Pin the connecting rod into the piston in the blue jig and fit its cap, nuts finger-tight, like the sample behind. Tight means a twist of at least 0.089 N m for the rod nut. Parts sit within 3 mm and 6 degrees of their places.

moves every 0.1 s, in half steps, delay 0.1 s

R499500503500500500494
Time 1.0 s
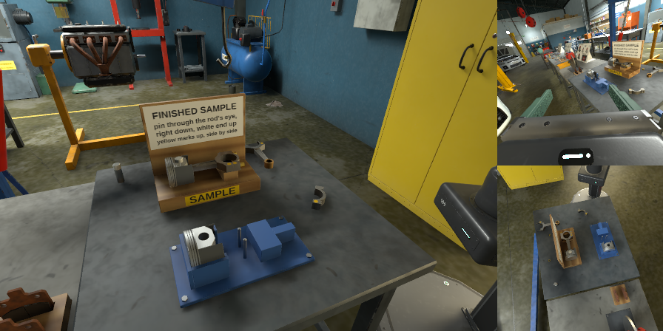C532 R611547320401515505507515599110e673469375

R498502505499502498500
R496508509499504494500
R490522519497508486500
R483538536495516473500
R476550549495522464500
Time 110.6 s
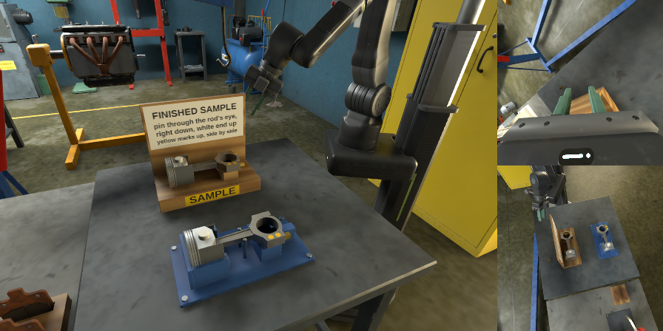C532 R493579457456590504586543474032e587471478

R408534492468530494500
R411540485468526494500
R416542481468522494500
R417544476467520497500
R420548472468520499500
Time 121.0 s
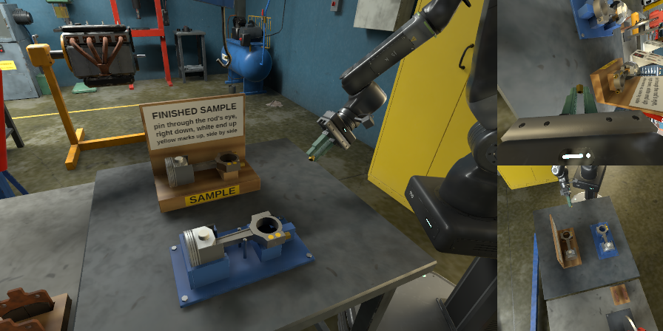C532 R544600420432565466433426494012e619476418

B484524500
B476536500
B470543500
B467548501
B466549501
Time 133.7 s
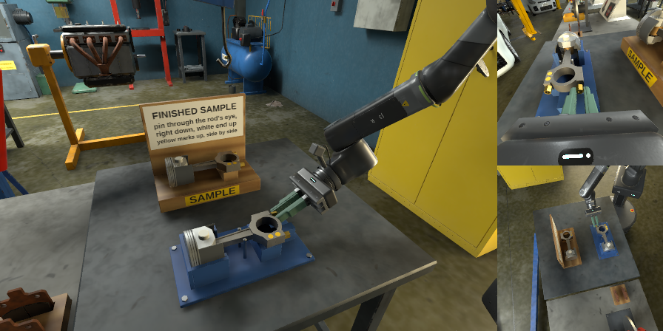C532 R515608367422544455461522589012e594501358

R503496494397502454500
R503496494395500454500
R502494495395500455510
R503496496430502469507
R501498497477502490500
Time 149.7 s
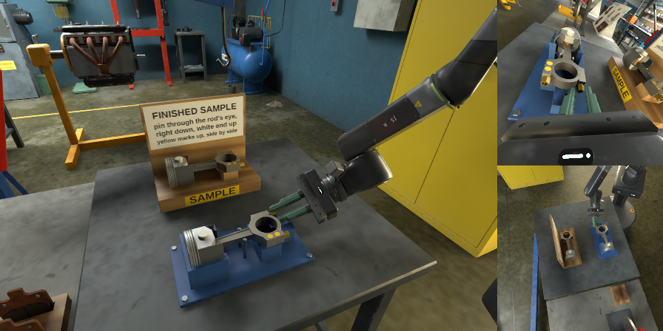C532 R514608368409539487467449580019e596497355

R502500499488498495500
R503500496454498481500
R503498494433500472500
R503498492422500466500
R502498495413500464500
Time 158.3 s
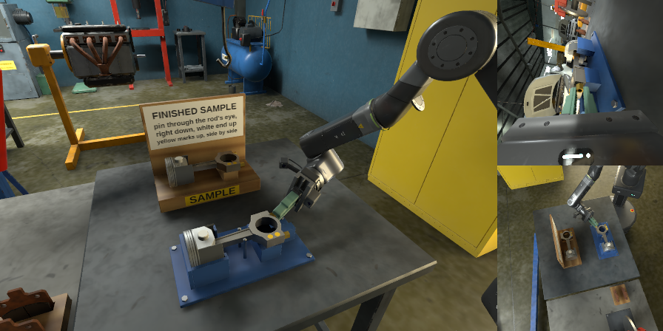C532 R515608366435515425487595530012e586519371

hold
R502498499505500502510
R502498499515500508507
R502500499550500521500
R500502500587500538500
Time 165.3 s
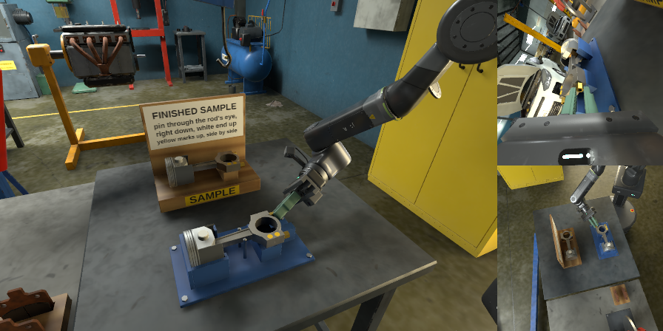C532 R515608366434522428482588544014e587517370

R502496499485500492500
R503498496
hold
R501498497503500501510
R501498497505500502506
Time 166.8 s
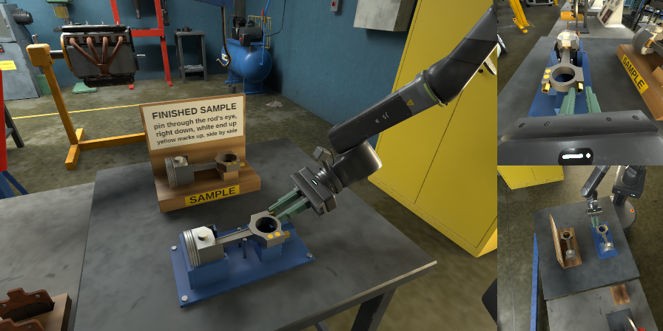C532 R514608368413544477463473589020e596497355

R503498501544500520500
R502498499511498503500
R501498497474498489500
R502500495442500476500
R502500495428500470500
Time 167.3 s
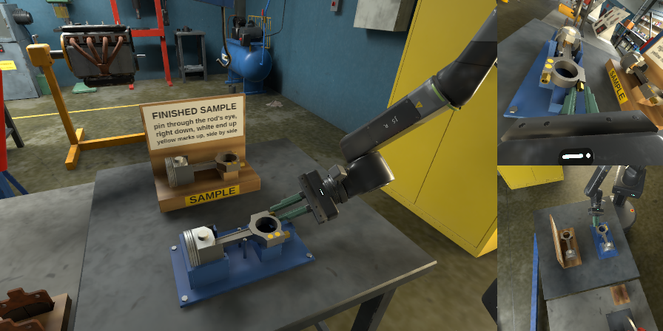C532 R514608368411542481464462585014e596497355

R503498494419500466500
R503498494413502462495
R502496495406502459500
R502496495398502456500
R502494495393502454500
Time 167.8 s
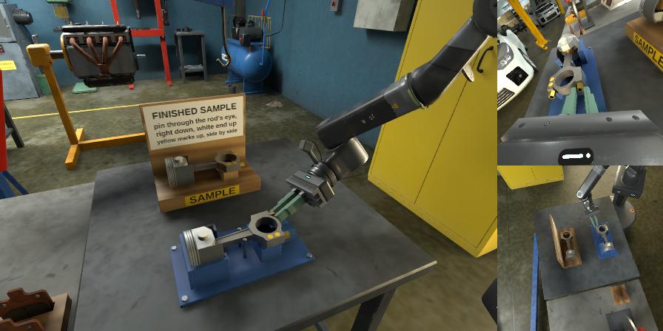C532 R515608367427540445466549580014e591506363

R503494494393502454510
R503494496424500467506
R502496499472500490500
R501500497527502513500
R499502498576502533500
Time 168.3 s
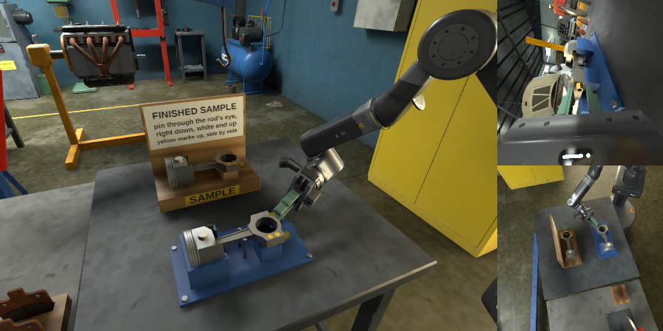C532 R515608366435518426485592535024e587516370

R500500500601500542500
R501500502606500544500
R500502504602500544500
R499500503596500540500
R499498503589500537500
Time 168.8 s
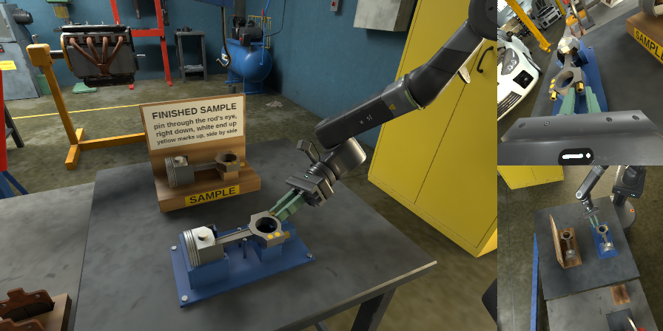C532 R514609367421544458462518591020e594499357

R501498502581500534500
R501498502575500531500
R501496502563500526490
hold
R502498499495498498500
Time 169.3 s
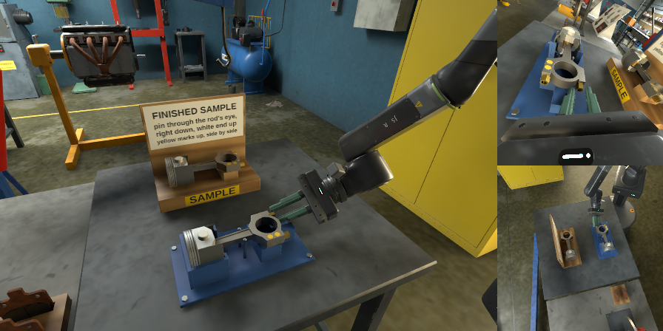C532 R514608368409539488467448579018e596497355

R503500496459498483500
R503500496437500474500
R502500495425502469497
R503498494415502463497
R503498494407500460497
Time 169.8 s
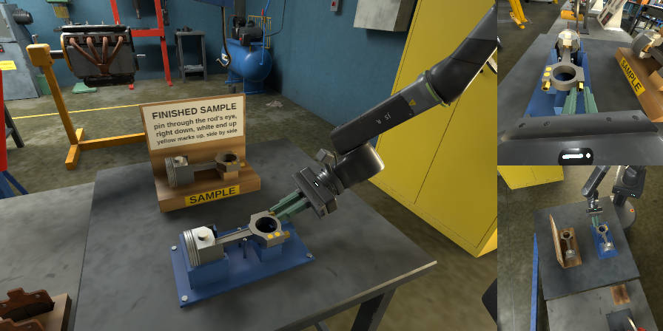C532 R514608367418546466461499592012e594499357

R502496495402500459497
R502496495397502454497
R502494495395502454497
R503494496402502459510
R504496498442500476507
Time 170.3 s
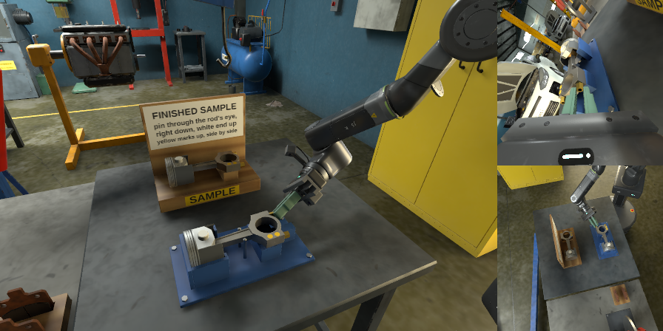C532 R515608366434524429480586547012e587516370

R502498499492500497500
R501500497547502521500
R499502498589502537500
R500500500606500544500
R499500503606500544500
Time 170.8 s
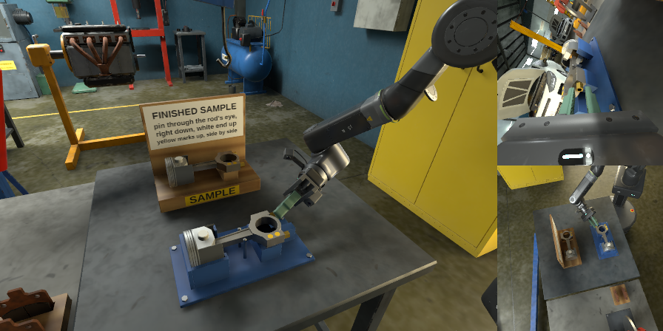C532 R515608366430534438471566569019e591506363

R500500504599500543500
R499500503593500540500
R499500503587500536500
R501498502577500532500
R501496502572500530490
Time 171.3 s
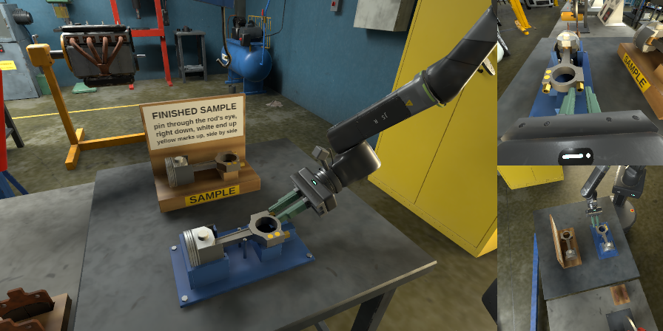C532 R514609368414544476462476589019e596497355

R503496501551500521500
R502498499520498508500
R501498497480498492500
R503500496446500479500
R502498495431500471495
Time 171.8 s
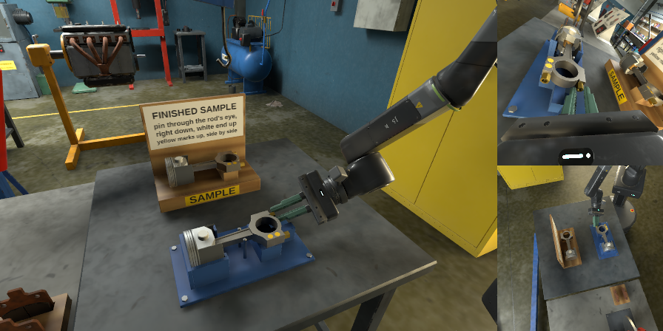C532 R514608368411542482464459584014e596497355

R503498494422500466500
R503498494413502462500
R503496494404502460500
R503496494398502456500
R502496495395502455500
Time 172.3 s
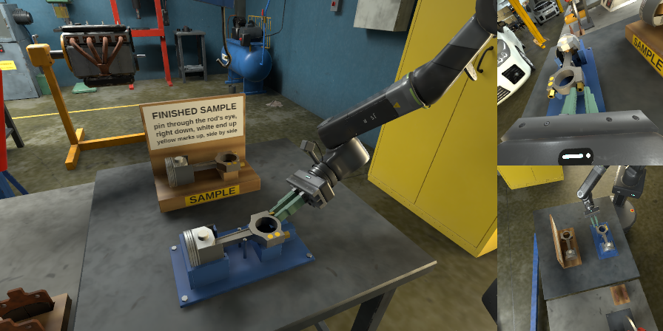C532 R515608367426541446465545582013e591506362

R502496495393500454500
R503496496413500464500
R501498497456502480500
hold
hold
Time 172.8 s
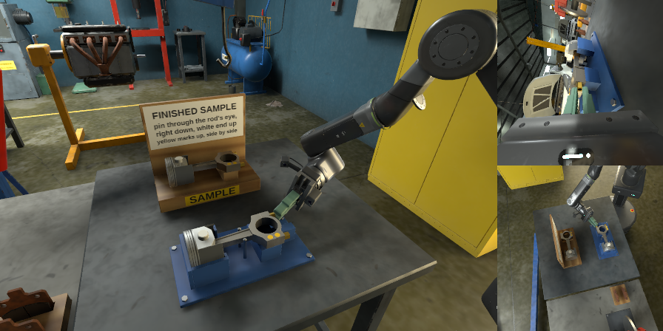C532 R516607367435515425488595530008e587518372

hold
hold
R501498497500500500500
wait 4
R501498497501500502512
hold
hold
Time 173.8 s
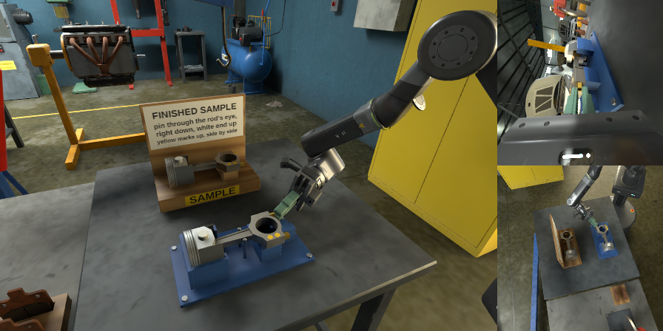C532 R516607367435515425488595529007e587519372

hold
R501498497503500501500
R501500497529500512500
R498500496568502527500
R498500496589502537500
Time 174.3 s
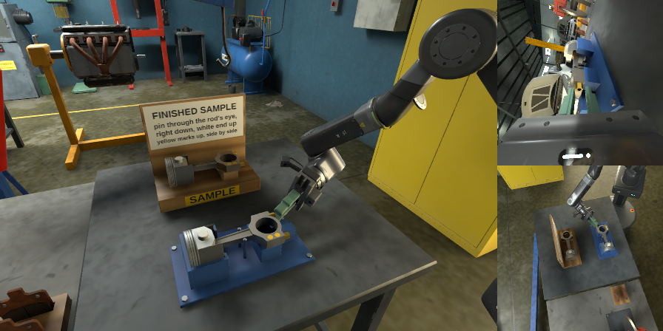C532 R515608367434522429482588544019e589513368

R500500496590500539500
R499502498589500537500
R498502501589500537500
R498500501587500536500
R498500501584500535500
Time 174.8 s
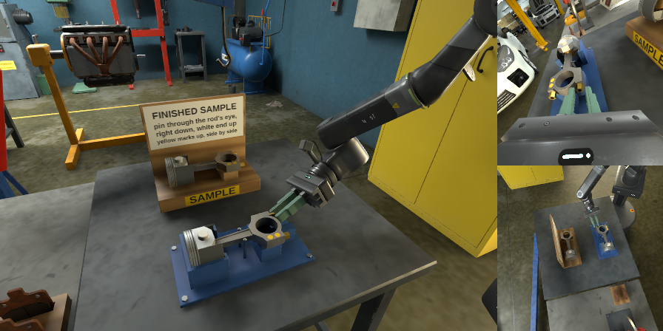C532 R515608367420545460462514591019e595498356

R500500500563500526488
R502500499529498512500
hold
R502498499501500502500
hold
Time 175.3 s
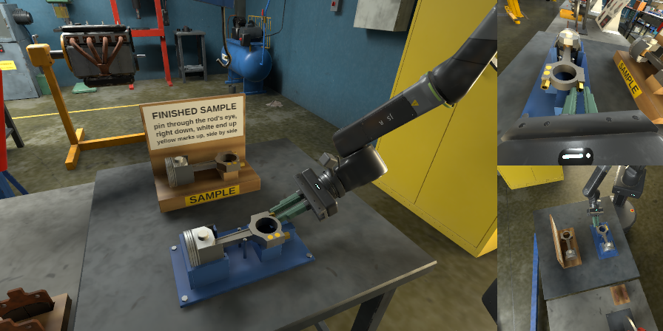C532 R514609367413544476463475589012e596497355

hold
hold
R503498496500502500500
hold
R502498495
hold
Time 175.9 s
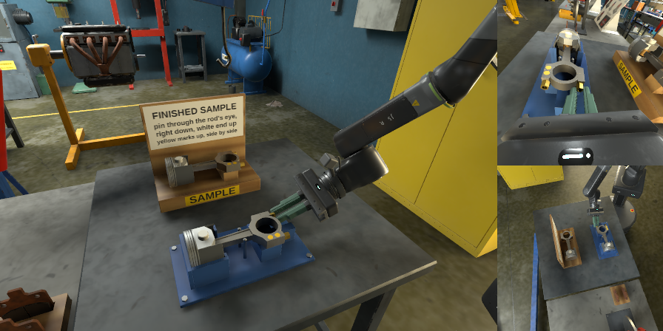C532 R514609367413544477464475590012e596497355

R503498496
hold
R503498496491500496500
R503498496474500489500
R502498495462500484500
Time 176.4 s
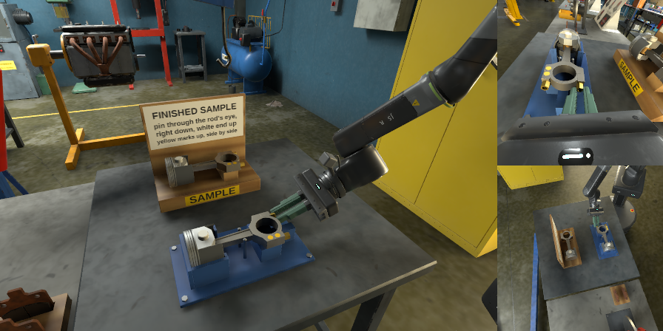C532 R515608367415545473463484591012e596497355

R502500495458500484500
R502500495455500483500
R502500495455500483500
R501498497468500485500
R501498497485500492500
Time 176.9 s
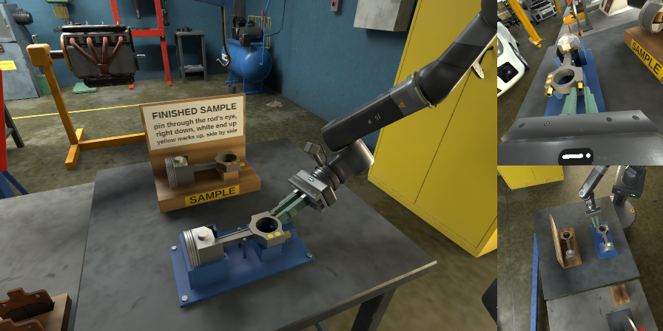C532 R515609366422544456463524590013e593500358

hold
hold
hold
R501498497498500501510
R501498497498500501506
hold
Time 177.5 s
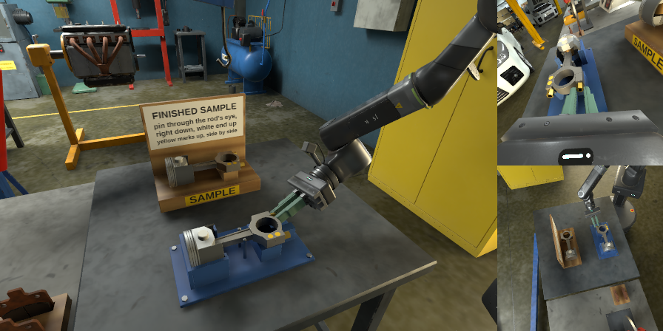C532 R515609366422544456463526590013e593501358

hold
hold
hold
R502498499
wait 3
R504496500
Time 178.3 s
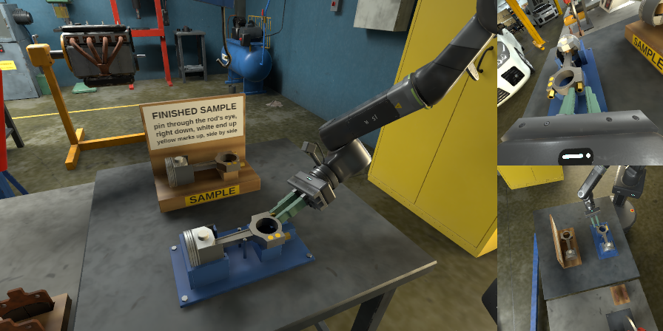C532 R515609366422544455463526589019e593501358

R510492502
R523482506
R534470509
R541454510
R542442512
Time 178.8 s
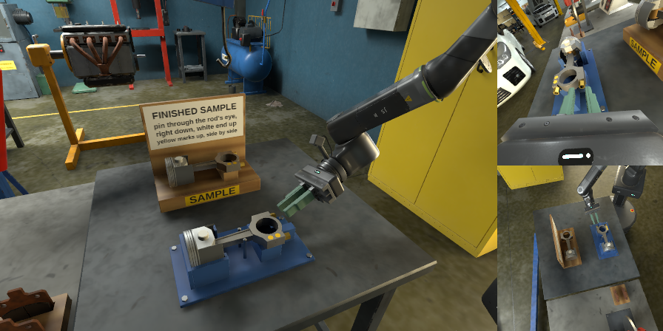C532 R521602368422543455464526589019e600496357

R540438511
R535440511
R529448512
R523458510
R514474506
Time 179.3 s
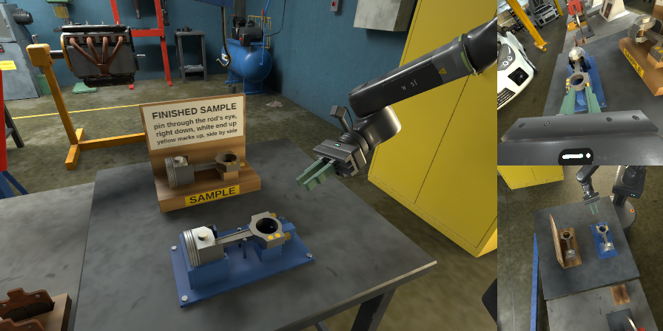C532 R530588372422544455464526589019e610487352

R505486502
hold
R501498497
hold
hold
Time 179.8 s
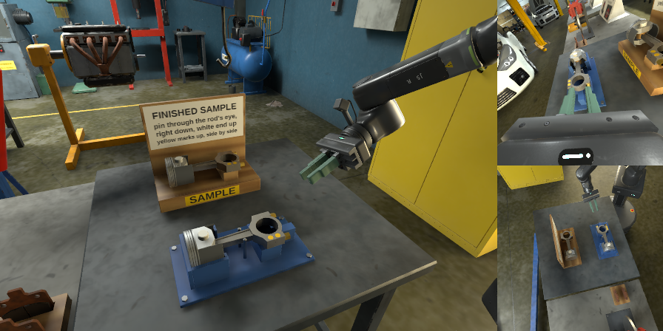C532 R531586373422543455463526589019e611486351

hold
hold
hold
hold
hold
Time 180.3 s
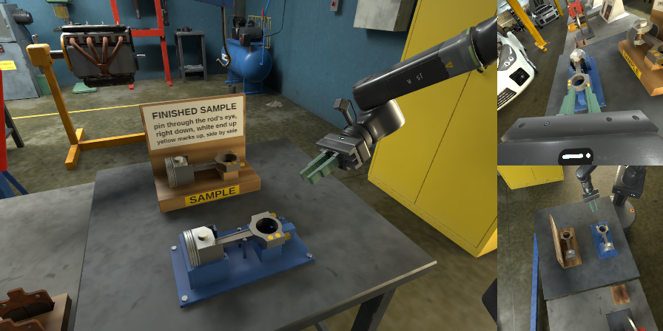C532 R531586373422543455463526589019e611486351

done
